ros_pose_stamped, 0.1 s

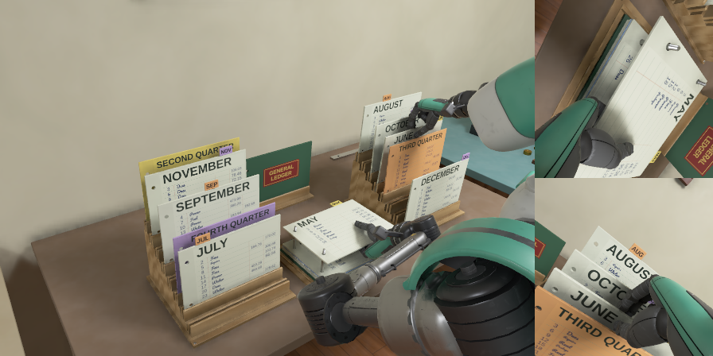R 483 -494 243, 36 -7 -93, 91 -19 36, 0, tips 15 39 124, 23 54 125, 6 54 125, -10 40 66, -21 39 59. L 454 -196 76, 91 -42 -3, -9 -26 96, 0, tips 14 -39 124, 22 -54 125, 3 -50 125, -12 -46 120, -28 -48 109. Base. Camera -27 659 738, 60 -64 -48, -72 -69 2
right_pose: {position: {x: 0.4826, y: -0.4936, z: 0.2433}, orientation: {x: 0.763, y: 0.619, z: 0.119, w: 0.143}}
right_gripper: {position: 0.0002}
right_thumb: {thumb_x: 0.0147, thumb_y: 0.0386, thumb_z: 0.1241}
right_index: {index_x: 0.0235, index_y: 0.0537, index_z: 0.1253}
right_middle: {middle_x: 0.0060, middle_y: 0.0539, middle_z: 0.1252}
right_ring: {ring_x: -0.0101, ring_y: 0.0404, ring_z: 0.0655}
right_little: {little_x: -0.0214, little_y: 0.0394, little_z: 0.0588}
left_pose: {position: {x: 0.4539, y: -0.1962, z: 0.0760}, orientation: {x: 0.652, y: 0.300, z: 0.451, w: 0.531}}
left_gripper: {position: 0.0000}
left_thumb: {thumb_x: 0.0136, thumb_y: -0.0390, thumb_z: 0.1244}
left_index: {index_x: 0.0216, index_y: -0.0542, index_z: 0.1251}
left_middle: {middle_x: 0.0035, middle_y: -0.0500, middle_z: 0.1247}
left_ring: {ring_x: -0.0117, ring_y: -0.0456, ring_z: 0.1205}
left_little: {little_x: -0.0276, little_y: -0.0484, little_z: 0.1091}
base: {forward: 0.0000, left: 0.0000, turn_left: 0.000}

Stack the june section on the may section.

right_pose: {position: {x: 0.4829, y: -0.4936, z: 0.2437}, orientation: {x: 0.763, y: 0.619, z: 0.119, w: 0.143}}
right_gripper: {position: 0.0000}
right_thumb: {thumb_x: 0.0187, thumb_y: 0.0696, thumb_z: 0.1091}
right_index: {index_x: 0.0205, index_y: 0.0397, index_z: 0.1193}
right_middle: {middle_x: 0.0050, middle_y: 0.0399, middle_z: 0.1172}
right_ring: {ring_x: -0.0101, ring_y: 0.0404, ring_z: 0.0629}
right_little: {little_x: -0.0204, little_y: 0.0394, little_z: 0.0558}
left_pose: {position: {x: 0.4531, y: -0.1961, z: 0.0696}, orientation: {x: 0.652, y: 0.300, z: 0.452, w: 0.531}}
left_thumb: {thumb_x: 0.0077, thumb_y: -0.0702, thumb_z: 0.1084}
left_index: {index_x: 0.0192, index_y: -0.0338, index_z: 0.1152}
left_middle: {middle_x: 0.0048, middle_y: -0.0423, middle_z: 0.1209}
left_ring: {ring_x: -0.0105, ring_y: -0.0395, ring_z: 0.1174}
left_little: {little_x: -0.0277, little_y: -0.0484, little_z: 0.1091}
base: {forward: 0.0000, left: 0.0001, turn_left: 0.000}
